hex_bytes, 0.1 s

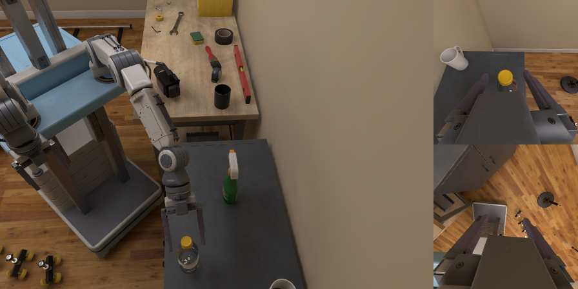R -445 722 446, 0 100 0, -64 0 -77, 80. L -54 810 288, 15 71 -69, -98 0 -21, 80. Camera 1015, 3 78 62, 100 -4 0

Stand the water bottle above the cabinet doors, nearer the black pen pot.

8008008008008008000007F5802814800800800000
